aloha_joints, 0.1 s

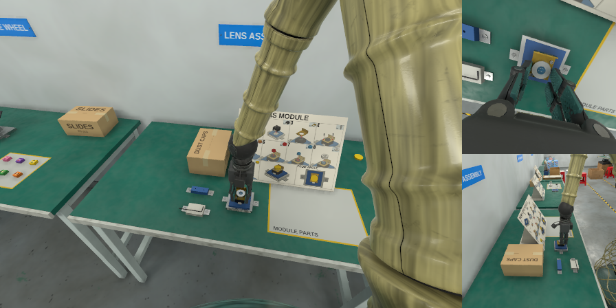R joints 142 2 8 127 -23 -17 51, 580 -171 66, 0 0 -100, -42 -91 0, 37. Torso joints 609. Base. Camera 132 -22 667, 73 -19 -65, -25 -97 0
[2.482, 0.043, 0.139, 2.209, -0.394, -0.305, 0.893, 0.33, 0.609, 0.000, 0.000, 0.000]

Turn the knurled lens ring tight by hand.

[2.474, 0.114, 0.168, 2.213, -0.611, -0.338, 0.658, 0.42, 0.610, 0.000, 0.000, 0.000]
